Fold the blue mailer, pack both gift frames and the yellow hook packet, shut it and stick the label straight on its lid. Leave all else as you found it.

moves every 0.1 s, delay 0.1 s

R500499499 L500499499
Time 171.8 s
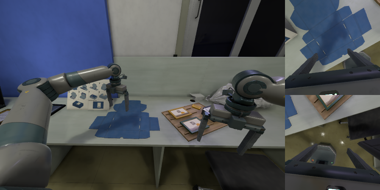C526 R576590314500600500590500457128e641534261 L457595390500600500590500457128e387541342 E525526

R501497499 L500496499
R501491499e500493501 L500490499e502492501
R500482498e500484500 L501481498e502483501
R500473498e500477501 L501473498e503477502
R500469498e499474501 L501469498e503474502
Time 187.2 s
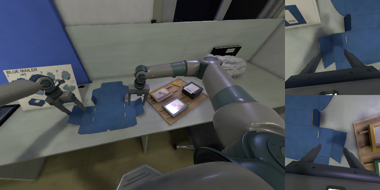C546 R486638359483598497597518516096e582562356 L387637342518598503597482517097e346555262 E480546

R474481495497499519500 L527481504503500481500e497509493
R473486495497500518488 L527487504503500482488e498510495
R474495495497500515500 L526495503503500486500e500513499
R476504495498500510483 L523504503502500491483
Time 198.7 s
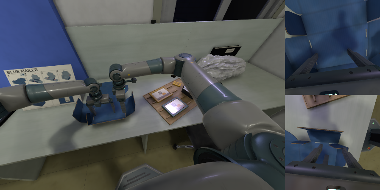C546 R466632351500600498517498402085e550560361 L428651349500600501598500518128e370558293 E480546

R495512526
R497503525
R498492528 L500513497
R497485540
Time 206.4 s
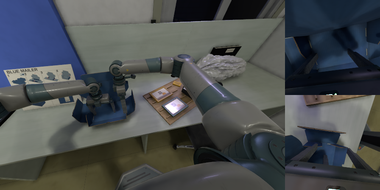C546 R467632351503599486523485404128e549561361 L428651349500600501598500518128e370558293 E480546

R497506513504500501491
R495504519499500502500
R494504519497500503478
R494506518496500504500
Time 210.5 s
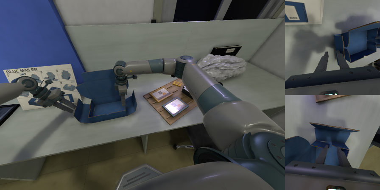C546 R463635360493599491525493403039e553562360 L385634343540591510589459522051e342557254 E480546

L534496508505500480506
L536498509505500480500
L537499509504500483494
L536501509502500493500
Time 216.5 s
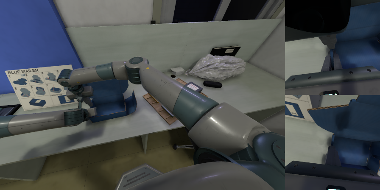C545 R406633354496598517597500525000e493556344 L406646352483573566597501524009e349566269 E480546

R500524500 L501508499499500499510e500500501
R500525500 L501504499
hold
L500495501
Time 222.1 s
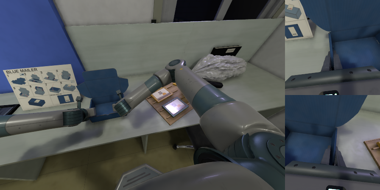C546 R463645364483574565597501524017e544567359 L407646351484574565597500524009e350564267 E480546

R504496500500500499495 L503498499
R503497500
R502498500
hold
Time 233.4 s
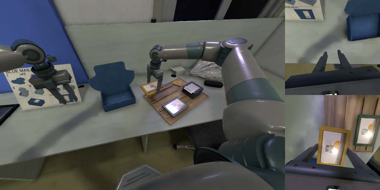C546 R516623388500600500546500411119e592541352 L399600334500600500593500536044e349533265 E480546

R426501484500507500500e435498516
R426502486500505501500
R426502488500503501500
R426502490
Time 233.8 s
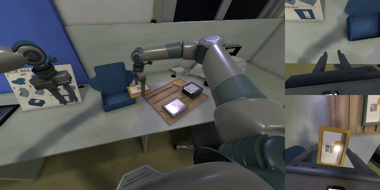C546 R490624382501600500537500407119e570540358 L399601334500600500593500536044e349534265 E480546

R426502491
R426503491
R430502491
R452501493
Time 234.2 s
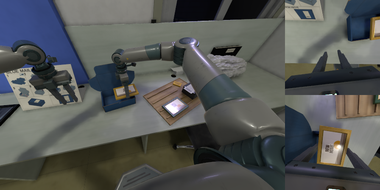C546 R463626379501600499536499407119e544543359 L399601334500600500593500536044e350533264 E480546

R477500497
hold
hold
hold
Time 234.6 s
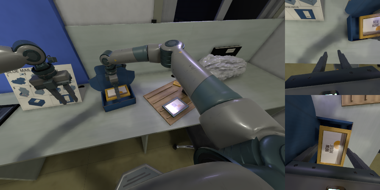C546 R451626378500600500536500407119e533544358 L399601334500600500593500536044e350533265 E480546

hold
hold
R501516502500501500500
R500533505e491519499
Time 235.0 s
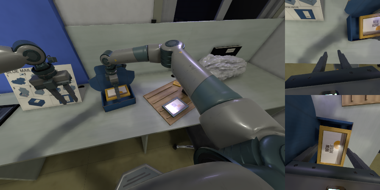C546 R451626378500600500536500407119e533544358 L399601334500600500593500536044e350533264 E480546

R501547505
R500548503501500500500
R501540500
R501529499
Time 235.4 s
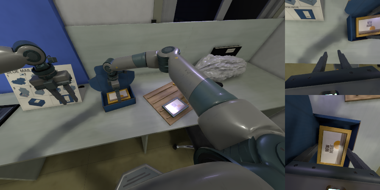C546 R450641379500600500536500407119e530552357 L399601334500600500593500536044e350534264 E480546

R502518499
R501512499
hold
R501502500
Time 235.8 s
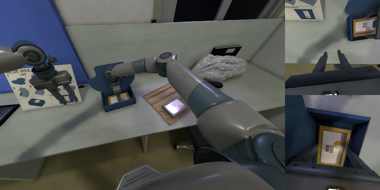C546 R450649379500600500536500407119e529558357 L399601334500600500593500536044e350534264 E480546

hold
hold
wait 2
L503499500
hold
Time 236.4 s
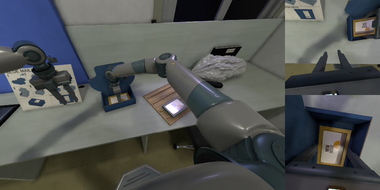C546 R450651380500600500536500407119e529558357 L399601334500600500593500536044e350534265 E480546

hold
hold
hold
R501500499500500500510
R501500499500500500504
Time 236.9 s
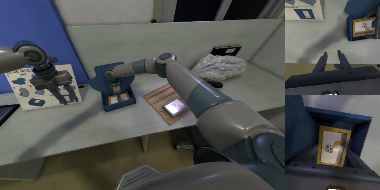C546 R450651380500600500536500407119e529558357 L400601334500600500593500536044e350534265 E480546

R501487499
R501466499
R501445500
R501436499
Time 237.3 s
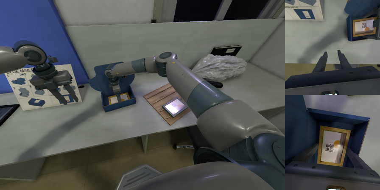C546 R450649379500600500536500407123e529556357 L400601334500600500593500536044e350534265 E480546

R516444496500499500500
R541462492500498500500
R565478489500497500500
R577486487500496500500e574487504
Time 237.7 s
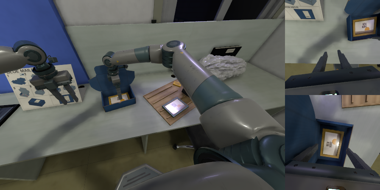C546 R455627379500600501537500407123e537544359 L400601334501600500593499536044e350534265 E480546

R580490485499495500500e577489499
R580493484499495500500e576492494
R580497484499495499500e575498490
R580500484499495499500e575500485
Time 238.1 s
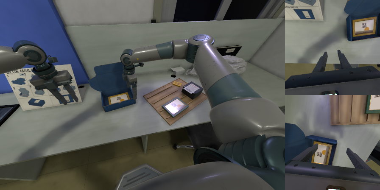C546 R482623374499600501542501409123e565539359 L400601334500600500593500536044e349534265 E480546

R580502485499495499500e575502480
R580504484499496500500e573504475
R580504484499496499503
R580504484499495499500
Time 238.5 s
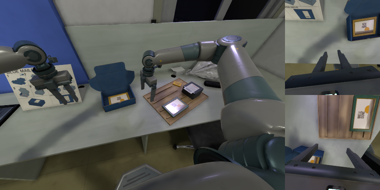C546 R507623370500600501546501411123e593539352 L400601334500600500593500536044e349534265 E480546

R579504485499495499500
R579505485500495499500
R579504485500496499500
R578504484500496499500e559510446
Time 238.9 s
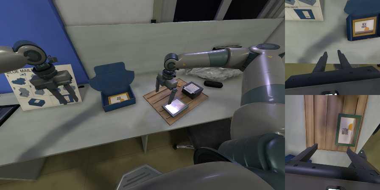C546 R538625364500600501552501415126e618543338 L400601334500600500593500536044e349534265 E480546

R564503487500496499500
R537502491
R514500496499499499500
hold
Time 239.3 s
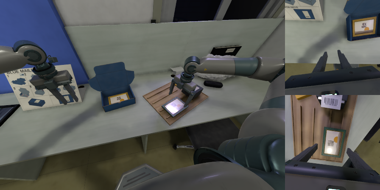C546 R561626360499600501556501417126e636546321 L399601334500600500593500536044e349534265 E480546

hold
hold
hold
hold
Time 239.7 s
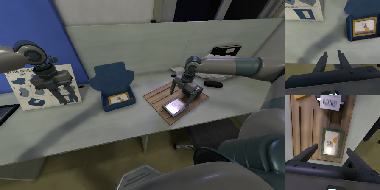C546 R562626360500600500556500417126e636546320 L400601334500600500593500536044e349534265 E480546

L499499498
L498499498
hold
hold
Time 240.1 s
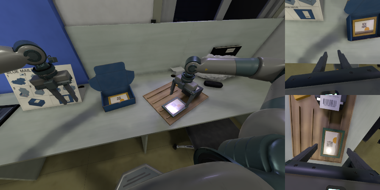C546 R562626360500600500556500417126e636546321 L399601334500600500593500536044e349534265 E480546

hold
R498522500
R497544501500500501500
R497552501
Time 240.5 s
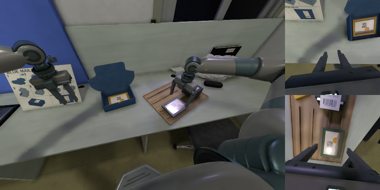C546 R562628360500600500556500417126e636547321 L399601334500600500593500536044e349534265 E480546

R499542500
R499527499
R500516499501500500500 L500499498
R500508499
